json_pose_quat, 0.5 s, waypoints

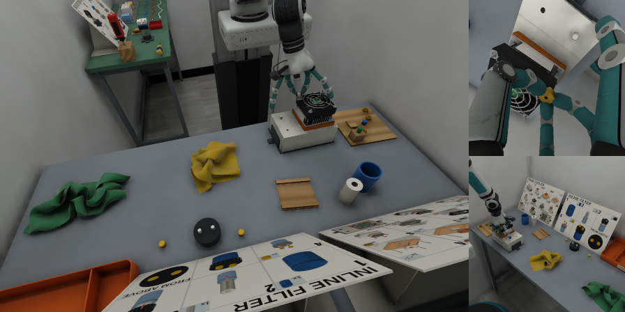R 422 78 148, 21 21 -96, -92 37 -12, 14, tips 0 -15 132, 89 -29 145, 9 12 131, -9 13 132, -89 -29 145. Base. Camera 979 -234 578, -64 9 -76, 20 98 -6
{"arm": {"position": [0.422, 0.078, 0.148], "rotation": [0.146, -0.560, 0.815, 0.028], "gripper": 0.014, "thumb": [0.000, -0.015, 0.132], "index": [0.089, -0.029, 0.145], "middle": [0.009, 0.012, 0.131], "ring": [-0.009, 0.013, 0.132], "little": [-0.089, -0.029, 0.145]}, "base": [0.000, 0.000, 0.000]}

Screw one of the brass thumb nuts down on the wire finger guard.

{"arm": {"position": [0.421, 0.078, 0.153], "rotation": [0.146, -0.571, 0.807, 0.027], "gripper": 0.022, "thumb": [0.000, -0.020, 0.132], "index": [0.092, -0.030, 0.144], "middle": [0.012, 0.016, 0.131], "ring": [-0.012, 0.016, 0.133], "little": [-0.092, -0.030, 0.144]}}
